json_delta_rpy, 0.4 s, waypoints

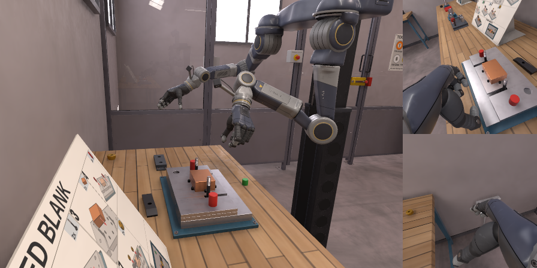R 520 -331 987, 35 51 -79, 82 -57 -1, 96, tips 15 -12 123, 21 106 124, 4 106 125, -13 107 122, -28 104 102. L 412 212 952, 39 0 -92, 0 -100 0, 29, tips 16 -15 109, 16 -73 108, 6 -43 74, -10 -40 66, -22 -39 60. Base. Camera 692 967 1212, -24 -93 -27, -97 24 3

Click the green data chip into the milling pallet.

{"right": {"position": {"x": 0.1, "y": -0.2, "z": -0.1}, "thumb": {"thumb_x": 0.0, "thumb_y": 0.1, "thumb_z": 0.0}, "ring": {"ring_x": 0.0, "ring_y": -0.1, "ring_z": 0.0}}, "left": {"position": {"x": -57.0, "y": 16.4, "z": -55.4}, "rotation": {"roll": -0.3, "pitch": 19.3, "yaw": -12.6}, "grip": 0.25, "thumb": {"thumb_x": -0.3, "thumb_y": -4.7, "thumb_z": -2.9}, "index": {"index_x": -0.1, "index_y": 1.5, "index_z": 0.2}, "middle": {"middle_x": 0.0, "middle_y": 0.0, "middle_z": 1.0}, "ring": {"ring_x": 0.0, "ring_y": 0.1, "ring_z": 0.0}, "little": {"little_x": 1.0, "little_y": 0.0, "little_z": 0.0}}, "base": {"forward": 0.2, "left": 0.0, "turn_left": 0.0}}
